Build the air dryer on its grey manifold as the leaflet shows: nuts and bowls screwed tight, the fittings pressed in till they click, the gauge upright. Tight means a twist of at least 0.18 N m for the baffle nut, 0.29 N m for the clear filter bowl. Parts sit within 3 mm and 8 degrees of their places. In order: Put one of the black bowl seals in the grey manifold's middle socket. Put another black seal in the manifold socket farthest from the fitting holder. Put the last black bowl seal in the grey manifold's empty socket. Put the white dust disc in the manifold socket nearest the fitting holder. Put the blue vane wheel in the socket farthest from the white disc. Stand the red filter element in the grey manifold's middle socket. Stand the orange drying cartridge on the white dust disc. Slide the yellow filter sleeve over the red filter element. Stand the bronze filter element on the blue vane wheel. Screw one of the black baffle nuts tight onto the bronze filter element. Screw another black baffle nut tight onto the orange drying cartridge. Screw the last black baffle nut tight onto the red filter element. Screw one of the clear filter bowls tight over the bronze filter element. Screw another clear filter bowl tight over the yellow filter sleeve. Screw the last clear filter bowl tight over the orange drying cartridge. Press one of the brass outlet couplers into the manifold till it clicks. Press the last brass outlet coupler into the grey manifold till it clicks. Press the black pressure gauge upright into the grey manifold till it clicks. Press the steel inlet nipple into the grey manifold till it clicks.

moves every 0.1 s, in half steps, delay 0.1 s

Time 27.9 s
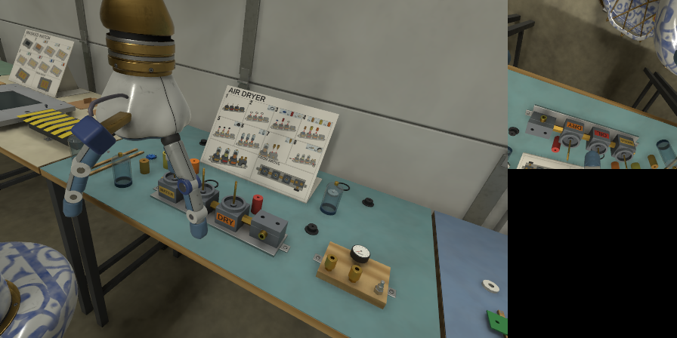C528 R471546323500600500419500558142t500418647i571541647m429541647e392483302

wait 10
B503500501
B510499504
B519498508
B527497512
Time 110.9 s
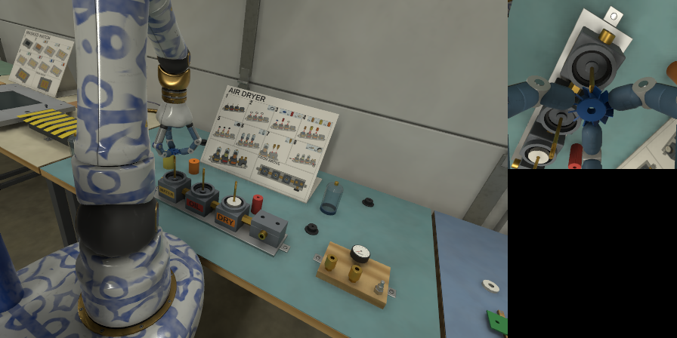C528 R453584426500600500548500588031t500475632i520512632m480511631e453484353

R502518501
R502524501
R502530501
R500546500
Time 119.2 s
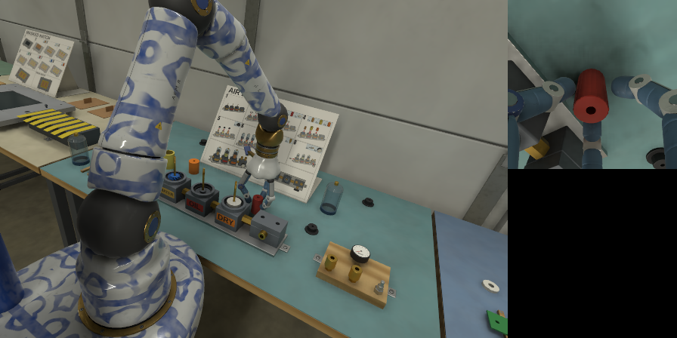C528 R514610417500600500600500503035t500475647i523514647m478512647e468494376

Rt500505500i495497500m505497500
Rt500505500i495497500m505497500
Rt500505500i495497500m505497500
Rt500502499i498499499m503499499
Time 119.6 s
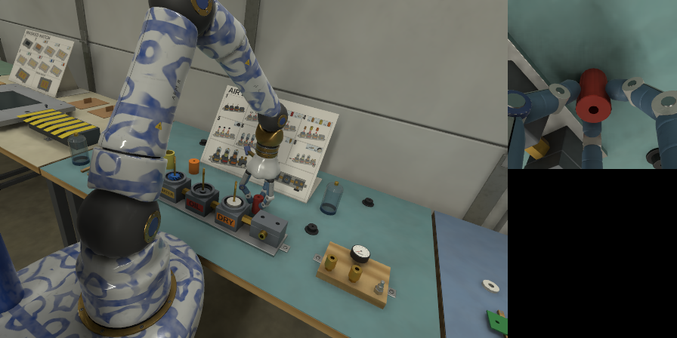C528 R514610417500600500600500503025t500480647i519511648m483510648e468494376

Rt500505497i493496496m507496496
Rt500509495i488493493m512493493
Rt500511495i485491492m515492492
hold
hold
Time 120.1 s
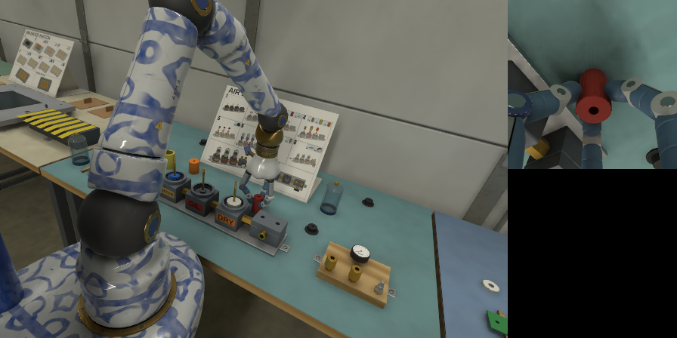C528 R514610417500600500600500503022t500481646i518510646m484509646e468494376

R498480501
R496458501
R482438499
R465426499
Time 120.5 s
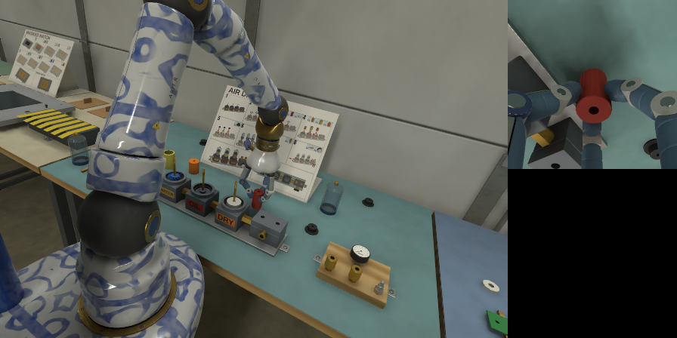C528 R513604417500600500600500502022t500481646i518510646m484509646e467492374

R447422497
R433422496
R421424494
R417430491
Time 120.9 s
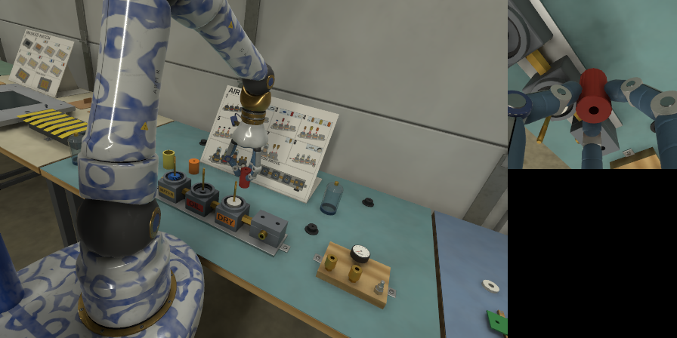C528 R500586416500600501600500502022t500481646i518510646m484509646e460485359

R417434491
R419438492
R429454493
R440474493
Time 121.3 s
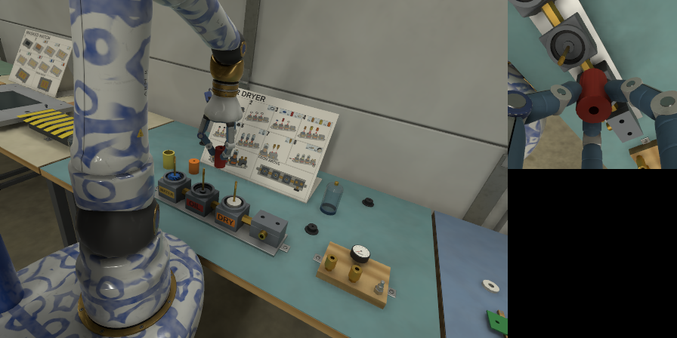C528 R483572414501600501600499503022t500481646i518510646m484509646e458482343

R459500497
R477516500
R492514500
hold
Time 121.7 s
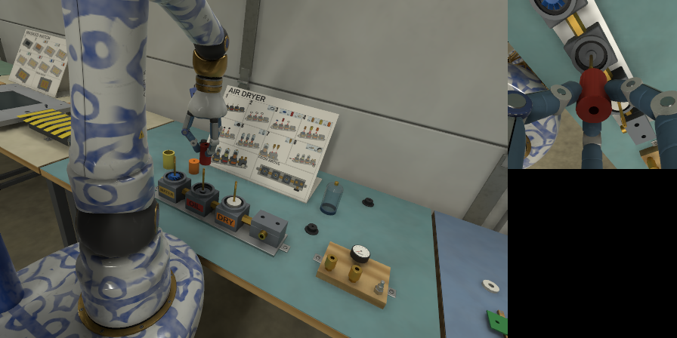C528 R475573414500600500600500502022t500481646i518510646m484509646e458482339

hold
hold
R500508500
R499514498
R499518498
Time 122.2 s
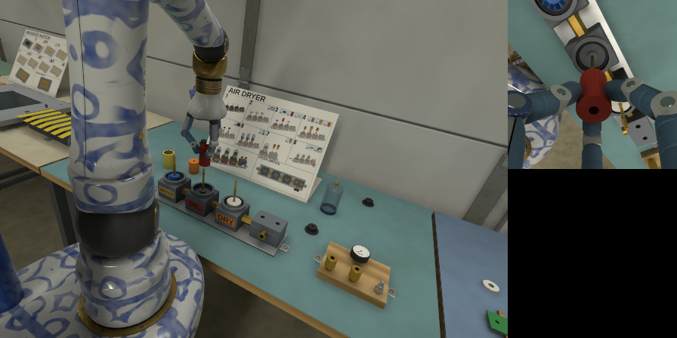C528 R475574413500600500600500502022t500481646i518510646m484509646e458482339

R500520500
R500530500
R500540500
R500550500
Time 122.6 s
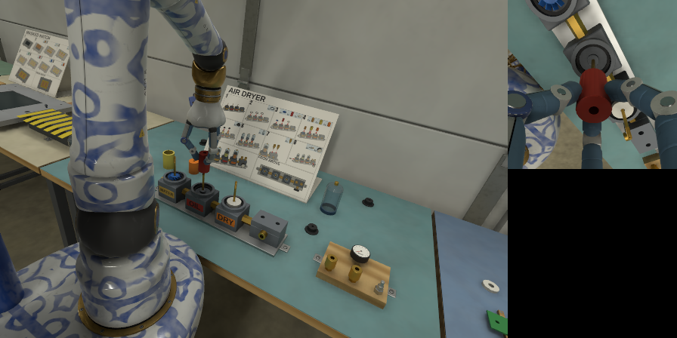C528 R475579413500600500600500503022t500481646i518510646m484509646e457482341

R500556500
R500550500
R500538500
R500520500
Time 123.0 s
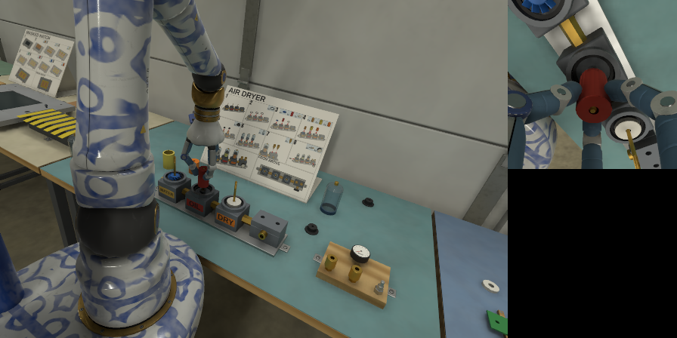C528 R475590413500600500600500502022t500481646i518510646m484509646e456483348

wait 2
Rt500507497i489494495m511495495
Rt500503499i496498498m504498498
Rt500499500i501500500m499500500
Rt500499500i501501500m499501500
Rt500498500i501501500m499501500
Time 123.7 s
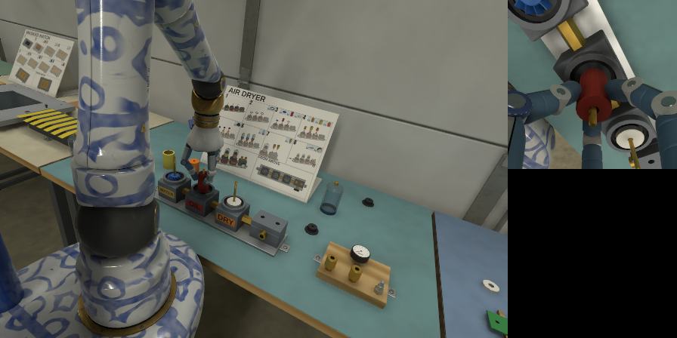C528 R475593413500600500600500503025t500480646i519511647m483509647e456483350

Rt500498500i502501500m498501500
Rt500494500i505503500m494504500
Rt500492500i506504500m492505500
Ri505503500
hold
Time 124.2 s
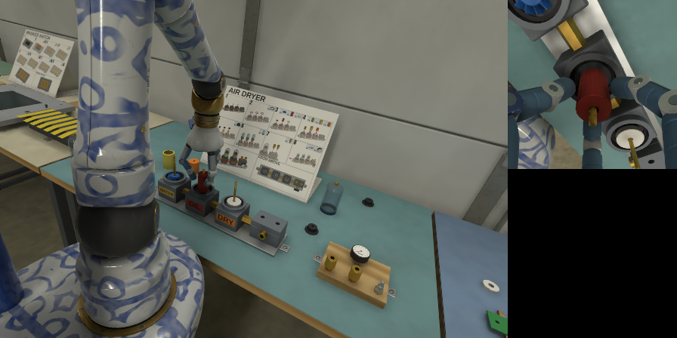C528 R475593413500600500600500503038t500473646i524514647m477513647e456483350

Ri501500500
hold
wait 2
R500474500t500495500i504502500m496502500
R500450500
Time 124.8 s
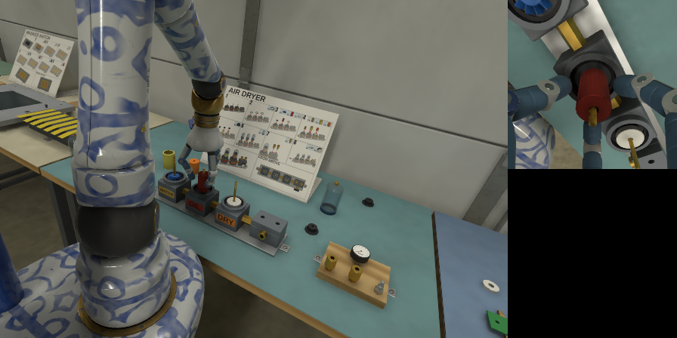C528 R475592413500600500600500503043t500471646i526515647m474515647e456483350

R498442506t500496500i503502500
R497446518
R492458542
R486474565
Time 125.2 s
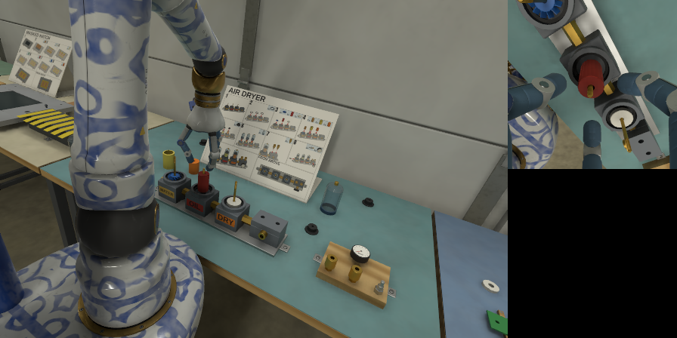C528 R474580416500600500600500502051t500466646i529517647m471517647e457482344

R480496586
R475514595
R472526598
R471534596e475534589
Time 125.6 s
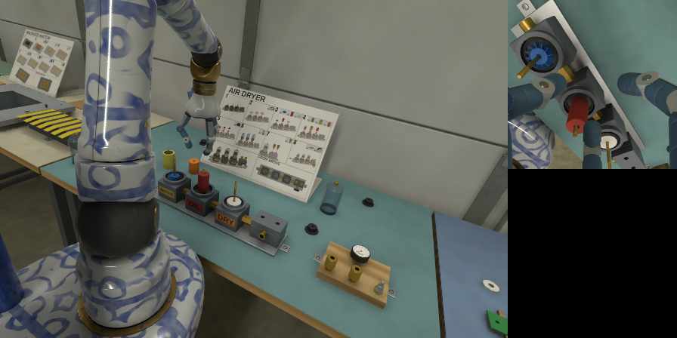C528 R469580435500600499600500502052t500466646i529517647m470517647e454485359

R470540591
R471544589
R475548582
R478550571
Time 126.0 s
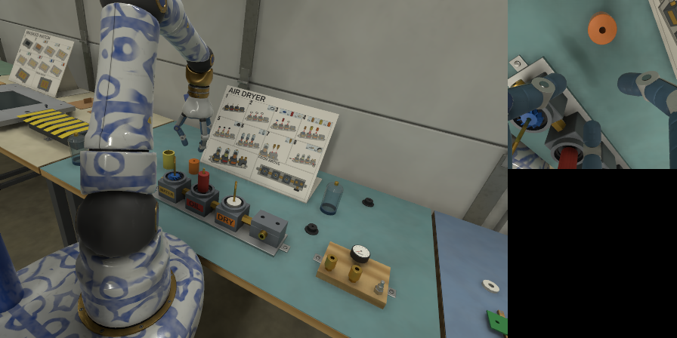C528 R463589455500600499600500503052t500466646i529517647m470517647e449495379

R486548548
R495540524
R498522508
hold
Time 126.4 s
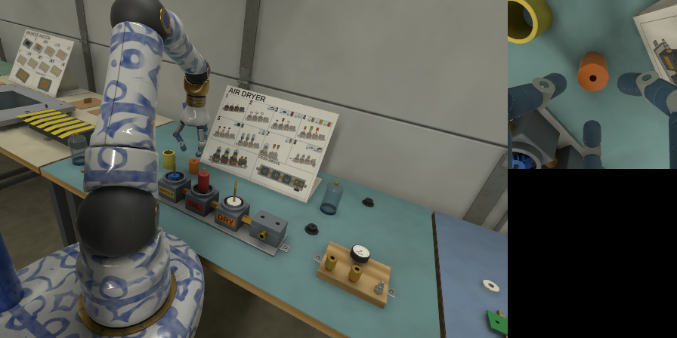C528 R460598464500600499600500502052t500466646i529517647m470517647e447503391

R500500500
hold
R500502500
R502518499
R502534499
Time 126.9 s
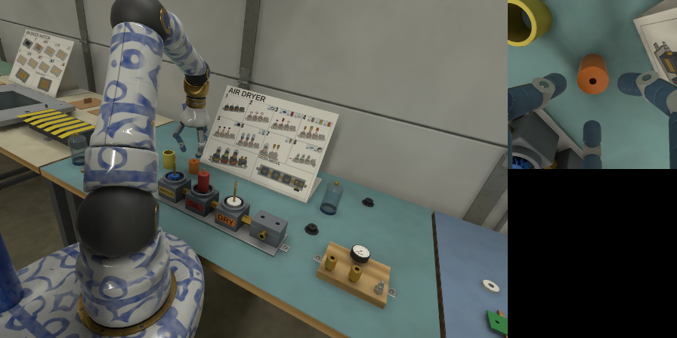C528 R460599464500600500600500502052t500466646i529517647m470517647e447503391

R502542501
R502544501
R502536501
R500528500
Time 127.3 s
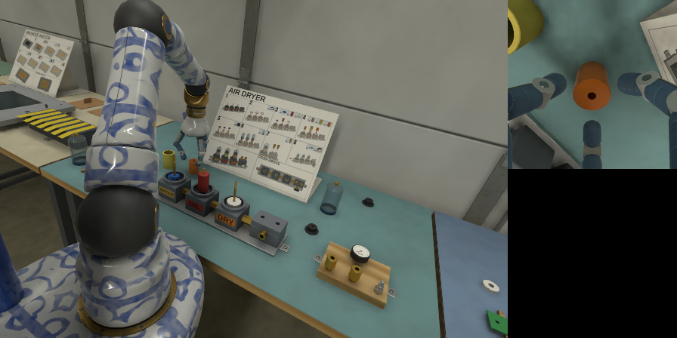C528 R460608464500600500600500503052t500466646i529517647m470517647e447506394

R500514500
R500504500
hold
hold
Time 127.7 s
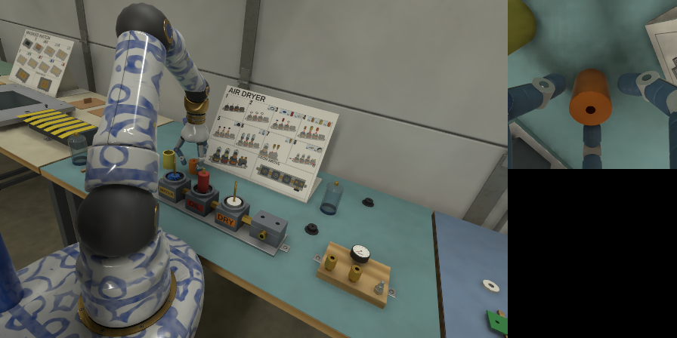C528 R460612464500600500600500502052t500466646i529517647m470517647e447508395

Rt500505500i495497500m505497500
hold
Ri495497500m505497500
Rt500505500i495497500m505497500
Rt500505500i495497500m505497500
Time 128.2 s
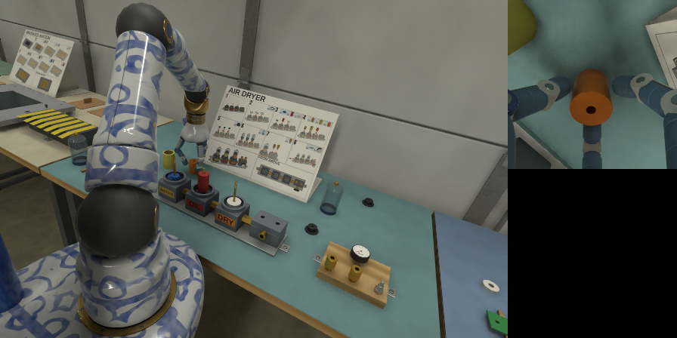C528 R460612464500600500600500502041t500471646i524514647m475514647e447508395

Ri495497500m505497500
Rt500505500i495497500m505497500
Rt500505500i495497500m503499500
Rt500503499i495498498m505497498
Rt500506497i490495495m510494495
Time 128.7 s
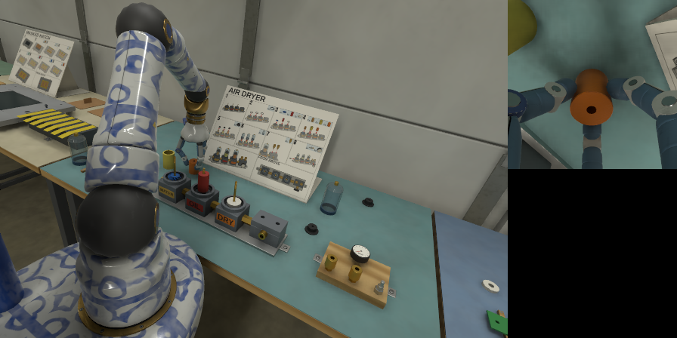C528 R460611464500600500600500502031t500476647i520511648m479512648e447508395

Rt500507496i489494494m511493494
Rt500507497i490494495m511494495
hold
Ri491496496
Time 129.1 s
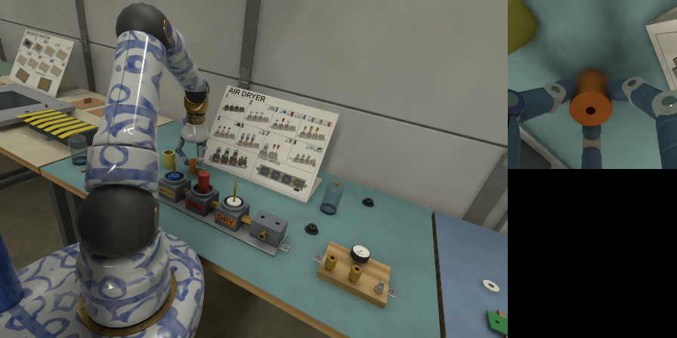C528 R460612464500600500600500502029t500476646i519510647m480511647e447508395

hold
hold
R501480498
R504460493
R515446475
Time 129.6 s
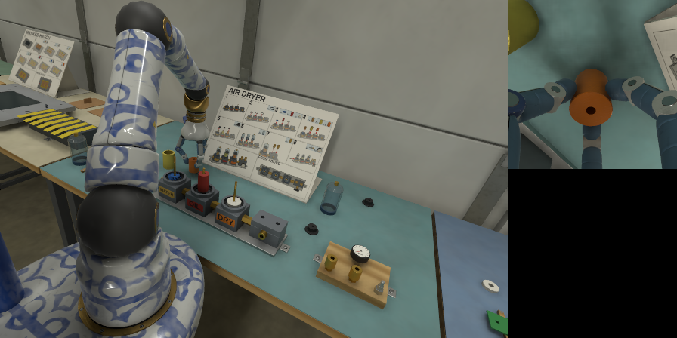C528 R460609464500600500600500503029t500476646i519510647m480511647e447507395

R528438454
R537438436i490495495
R544444423t500509496i488494494m512494494
R548448418t500510496i487494494m514493493
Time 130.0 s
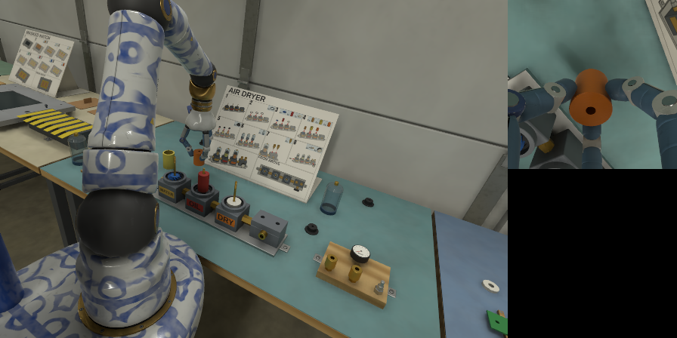C528 R467596453500600501600500502029t500476646i519510646m480511647e450497384

R549450414i487493494m514492493
R549452414
R551454415
R549454414
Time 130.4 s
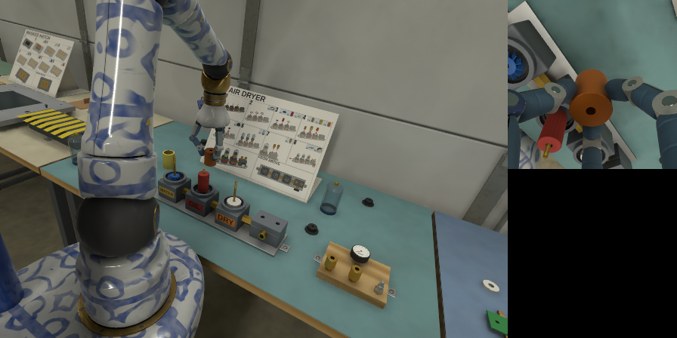C528 R478585434500600501600500503029t500477646i519510646m480511646e454488366

R549454414
R550456412
R552460413
R547470420
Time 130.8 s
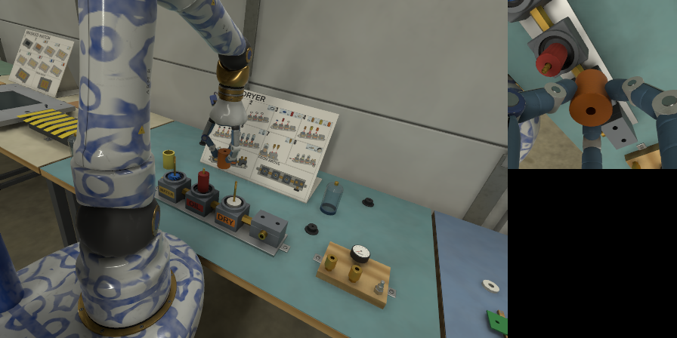C528 R489575415500600501600500503029t500477646i519510646m480511646e458483348

R539484434
R527502456
R516516473
R508514488
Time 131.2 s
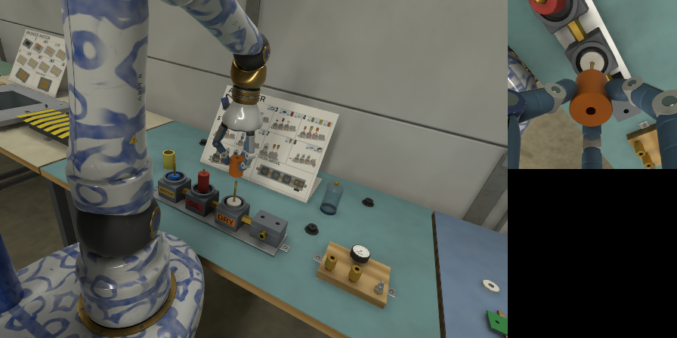C528 R497573403500600501600500503029t500477646i519510646m480511646e459482336

hold
R500500500
hold
Ri486494494
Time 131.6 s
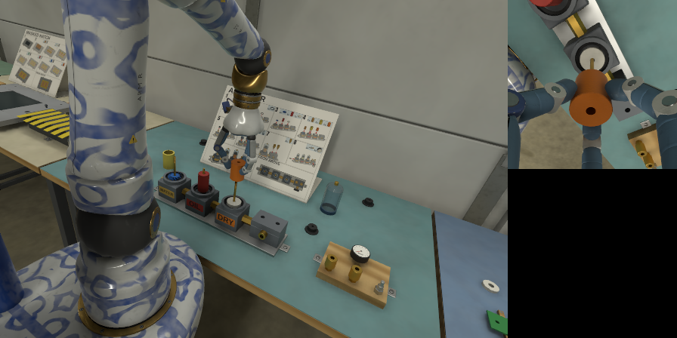C528 R497575402500600500600500503029t500477646i519510646m480511646e459482336

hold
R500504500
R499512502
R499518504
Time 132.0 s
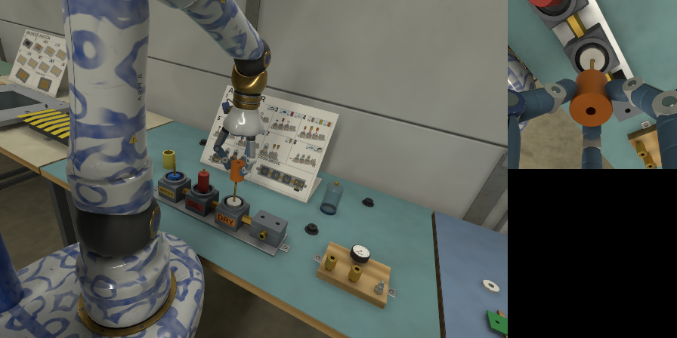C528 R497576402500600500600500503029t500477646i519510646m480511646e459482336

R499524502
R500536500
R500552500
R500556500
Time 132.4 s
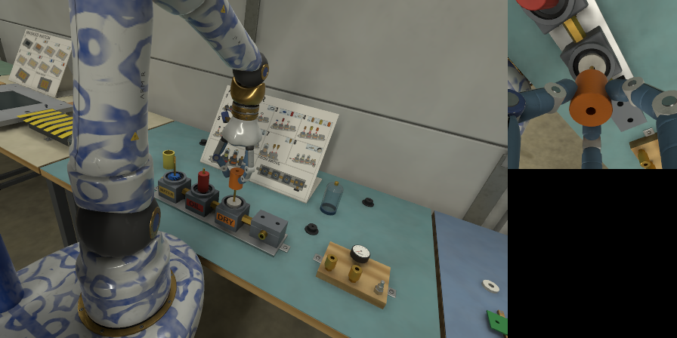C528 R497583402500600500600500503029t500477646i519510646m480511646e459482340

R500550500
R501534498
R500514500
hold
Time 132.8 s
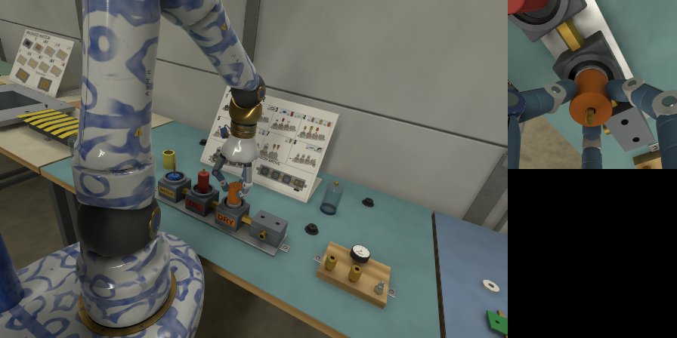C528 R497592402500600500600500502029t500477646i519510646m480511646e460483347

R500498500
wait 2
Rt500507497i490495495m511494495
Rt500502499i497498499m504498499
Rt500499500i501500500m499500500
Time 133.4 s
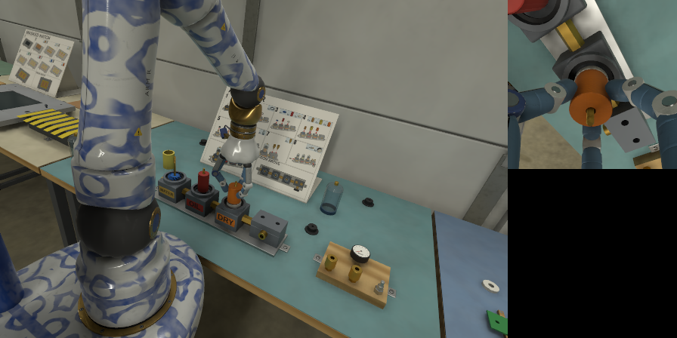C528 R497592402500600500600500503029t500477646i519510646m480511646e460483347

Rt500499500i501501500m499501500
Rt500498500i501501500m498501500
Rt500498500i502501500
Rt500494500i506504500m494503500
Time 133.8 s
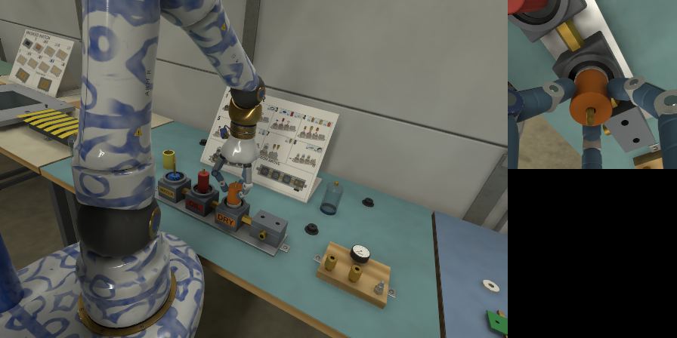C528 R497592402500600500600500503033t500475646i521511647m478512647e460483347

Rt500494501i507505500m494504500
Ri506504500
Rt500498500
hold
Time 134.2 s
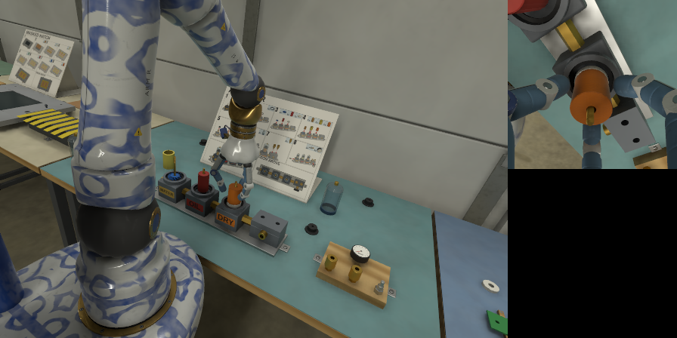C528 R497592402500600500600500503046t500469647i527515647m473515647e460483347

hold
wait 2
R500476500t500497500i503502500m498502499
R500452500
R493444504
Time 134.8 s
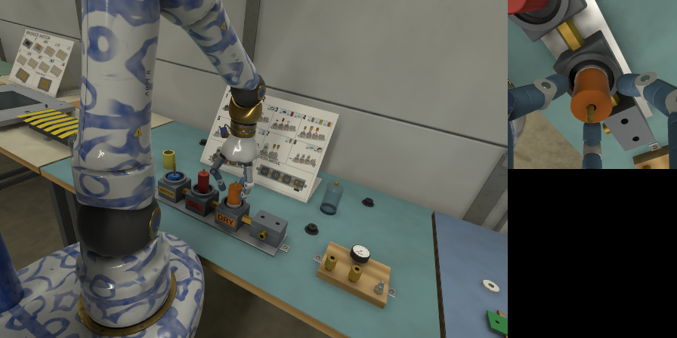C528 R497590402500600500600500503049t500468646i528516647m472516647e460482345

R486448515
R469458535
R452468553
R438484566
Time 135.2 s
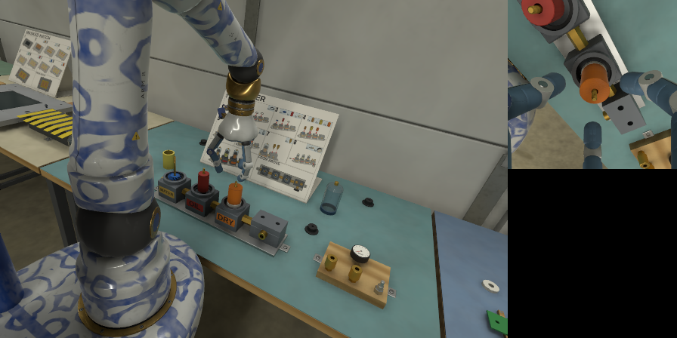C528 R493579406500600500600500503054t500465646i531518647m470518646e459482340

R434496573
R431504576
R433510577
R435514577
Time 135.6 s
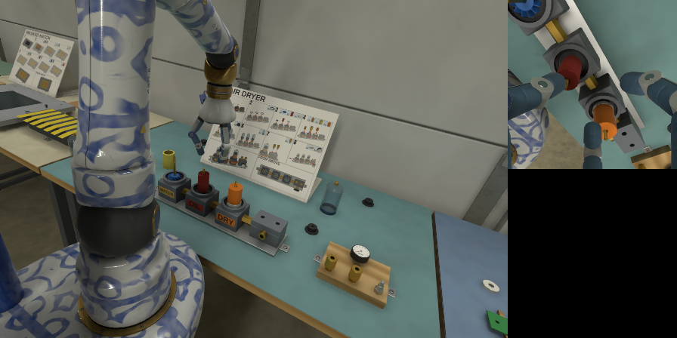C528 R479577421500600499600500503054t500465646i531518647m470518646e457483350

R435518577e474518563
R435522577
R435522575
R437524576
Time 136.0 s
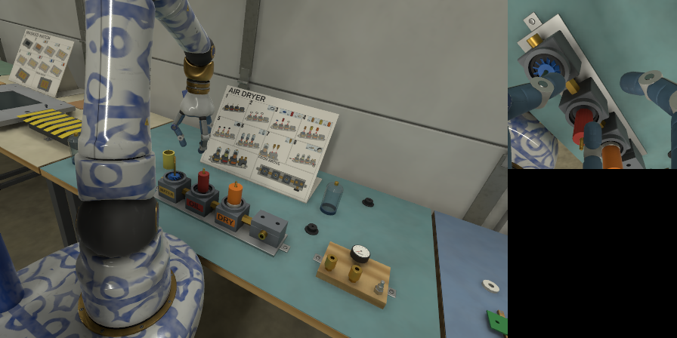C528 R464581438500600499600500502054t500465646i531518647m470518646e451487364

R439524576
R437526578
R440528574
R444532567
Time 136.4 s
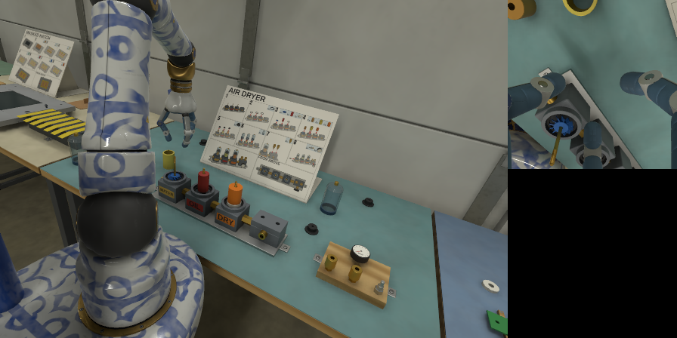C528 R449586455500600499600500502054t500465646i531518647m470518646e445495379

R450536559
R465538542
R483536524
R495520511
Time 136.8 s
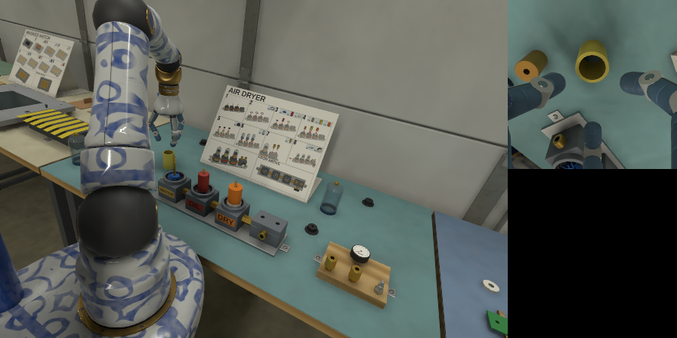C528 R438594468500600499600500502054t500465646i531518647m470518646e440505391

hold
hold
R501500498
hold
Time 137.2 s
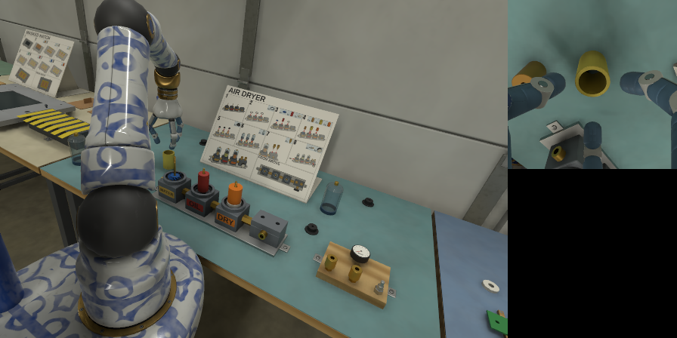C528 R437596469500600500600500502054t500465646i531518647m470518646e439506392

R502510501
R502526499
R502538499
R502542499
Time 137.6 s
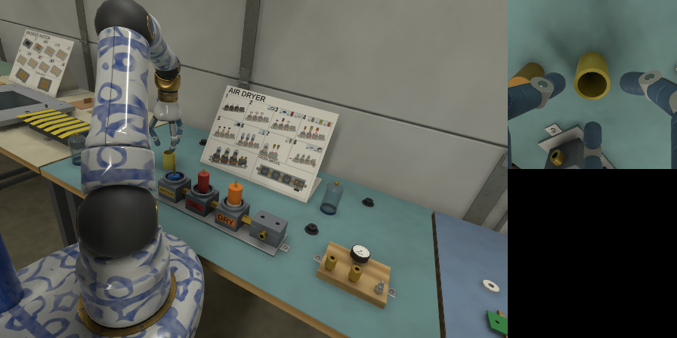C528 R438599469500600500600500502054t500465646i531518647m470518646e439507393

R502540501
R500536500
R500522500
R501508498
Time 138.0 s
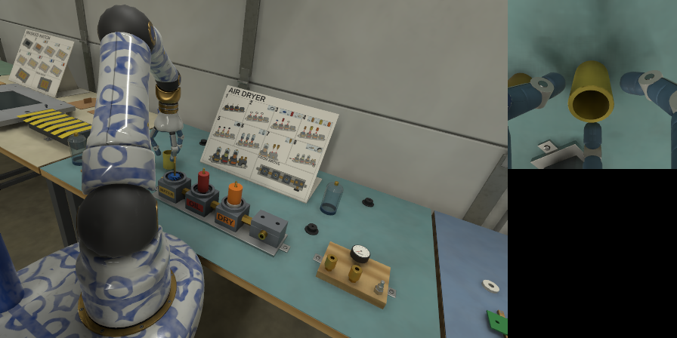C528 R438608469500600500600500502054t500465646i531518647m470518646e439510396

R501502498
hold
hold
Rt500504500i495497500m503498500
hold
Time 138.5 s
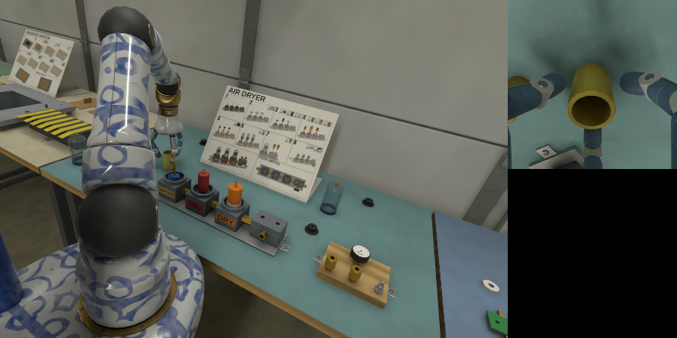C528 R438609469500600500600500502054t500465646i531518647m470518646e439510396

Rt500504501
Rt500504501i495497500m503498501
Rt500505500i495497500m503498501
Rt500506500m504498501
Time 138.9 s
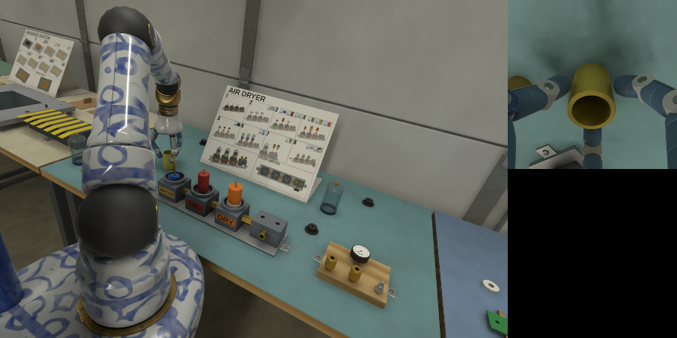C528 R438609469500600500600500502044t500470647i525515647m473516647e439510396

Rt500506500i495497500m505497500
Rt500501500i498499500m505497500
Ri500500499m505497499
Rt500504498i497498498m503498498
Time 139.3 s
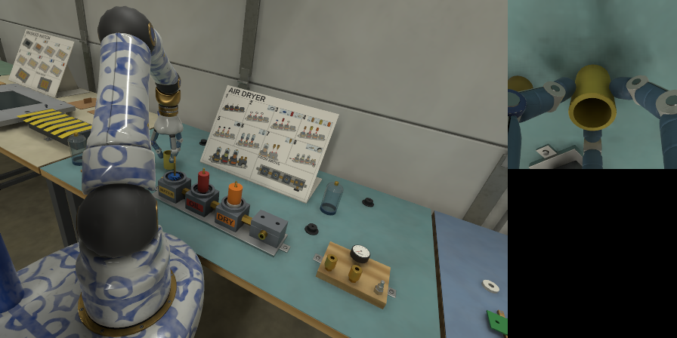C528 R438609469500600500600500502036t500474647i522513647m477514647e439510396

hold
Ri496498499
Rt500503499
Rm503498499
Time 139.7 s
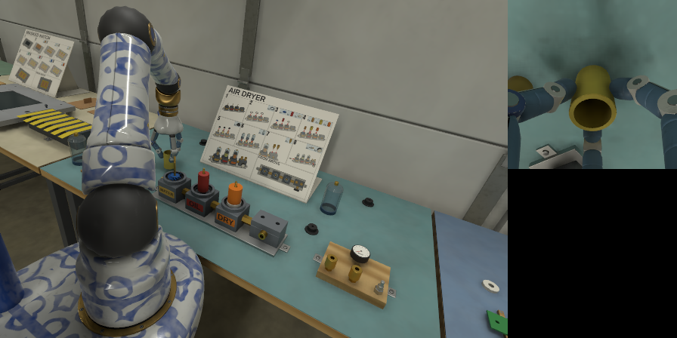C528 R438609469500600500600500502034t500476646i522513646m477513646e439510396

hold
R500490500
R501472498
R508456488
R518444472
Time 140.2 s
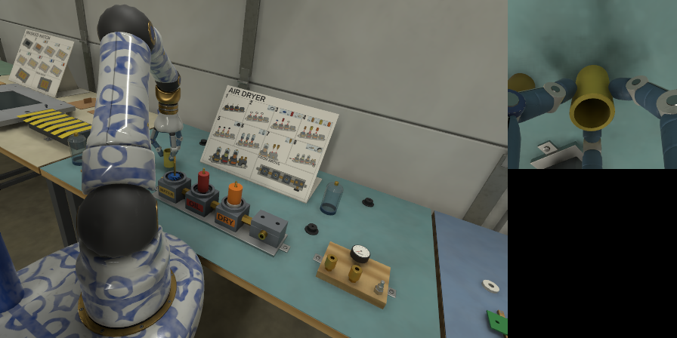C528 R438607468500600500600500502034t500476646i521512646m477513646e439509395

R532438453m503500500
R543440437
R547444428
R550448425
